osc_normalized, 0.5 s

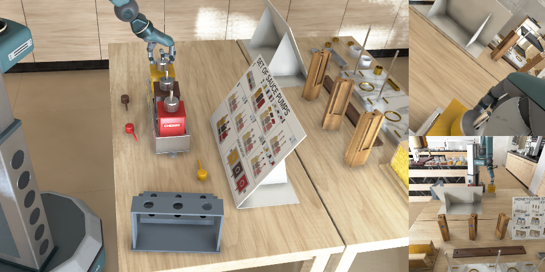R 352 -440 973, 7 3 -100, 43 -90 0, 31, tips 15 15 125, 15 77 125, 6 45 70. Base. Camera -873 -885 1723, 75 16 -64, 27 -96 7

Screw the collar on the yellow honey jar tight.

[0.000, 0.000, 0.000, 0.000, 0.000, 0.000, 0.80, -0.078, 0.096, 0.000, 0.077, -0.093, -0.006, 0.000, 0.000, 0.000, 0.000, 0.000, 0.000]
